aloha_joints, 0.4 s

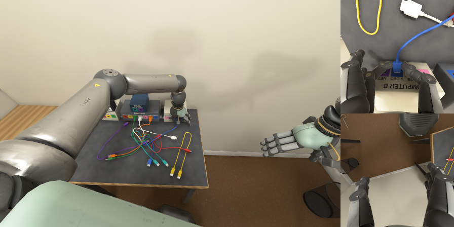R joints 144 57 -139 125 -74 21 59, 425 -331 275, 0 0 -100, 0 100 0, 126, tips 0 -75 145, 23 74 147, 0 74 147, -23 74 147. L joints 85 15 -108 66 -66 -3 62, 645 105 52, 13 0 -99, -16 99 -2, 13, tips 0 16 143, 23 -78 145, 0 -14 145, -23 -80 145. Torso joints 798. Base. Camera 131 19 701, 64 17 -75, 25 -97 0
[1.487, 0.260, -1.878, 1.151, -1.151, -0.049, 1.075, 0.10, 0.000, 0.016, 0.143, 0.023, -0.078, 0.145, 0.000, -0.014, 0.145, -0.023, -0.080, 0.145, 2.512, 1.003, -2.428, 2.189, -1.299, 0.361, 1.028, 1.00, 0.000, -0.075, 0.145, 0.023, 0.074, 0.147, 0.000, 0.074, 0.147, -0.023, 0.074, 0.147, 0.798, 0.000, 0.000, 0.000]

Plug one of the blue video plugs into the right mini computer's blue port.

[1.485, 0.252, -1.879, 1.109, -1.140, -0.032, 1.046, 0.00, 0.000, -0.015, 0.125, 0.023, -0.078, 0.145, 0.000, 0.031, 0.112, -0.023, -0.078, 0.145, 2.510, 1.001, -2.428, 2.186, -1.298, 0.362, 1.027, 1.00, 0.000, -0.075, 0.145, 0.023, 0.074, 0.147, 0.000, 0.074, 0.147, -0.023, 0.074, 0.147, 0.798, 0.000, 0.000, 0.000]
